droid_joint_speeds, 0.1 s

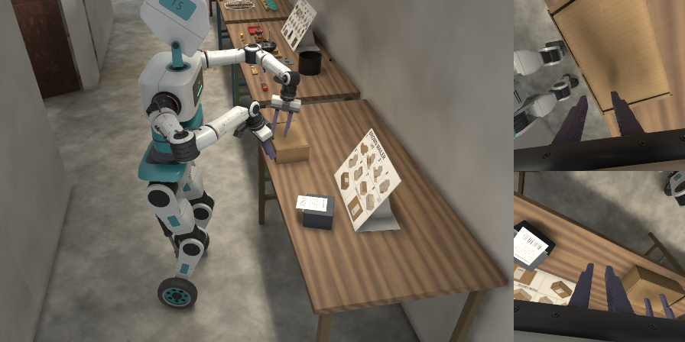R joints 107 64 -98 121 -86 71 23, 455 -210 1026, 29 25 -92, -56 83 5, 22. L joints 91 23 -93 79 -75 87 -35, 482 73 950, -18 -14 -97, 98 -1 -17, 45. Torso joints 381. Base. Camera 523 -1691 2039, -7 80 -60, 100 8 -1

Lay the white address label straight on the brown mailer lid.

[-0.47, 0.76, 0.08, -0.39, 0.74, -0.71, -0.70, 0.80, 0.00, 0.01, 0.00, 0.01, 0.00, 0.00, -0.01, 0.65, 0.000, 0.000, 0.000, 0.00]
